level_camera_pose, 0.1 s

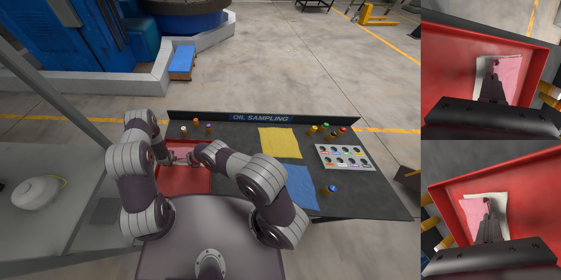R -81 836 418, 2 91 42, -6 42 -91, 3. L -257 837 427, -9 91 41, 10 -40 91, 3. Base. Camera 879, 0 82 57, 100 0 0
R480709354502591542494542409003 L436709357491591541510460591003 B500500500

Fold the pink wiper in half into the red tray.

R480710352502591542494542410000 L436711355491590542510458590000
